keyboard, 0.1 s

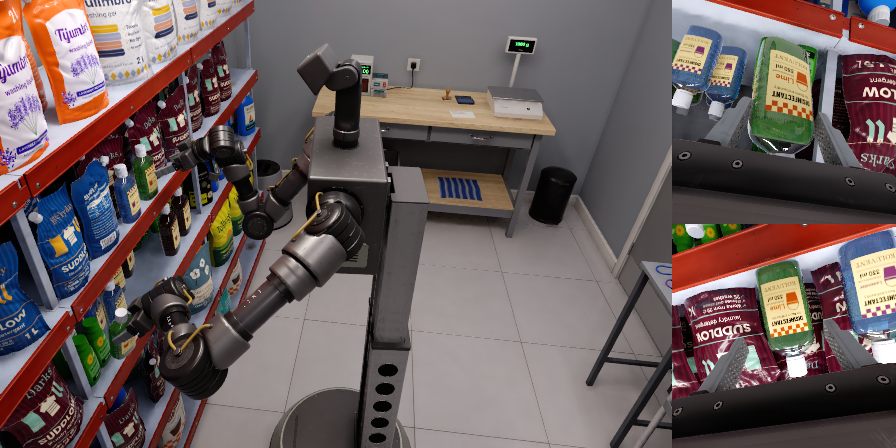R -480 709 1316, -87 48 14, -16 0 -99, 87. L -511 971 903, -74 67 7, -10 0 -100, 72. Base. Camera 1154, 2 56 82, 100 -4 0

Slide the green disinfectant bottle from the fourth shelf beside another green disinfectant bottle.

R> a14 f4 w2 l1 L> x8
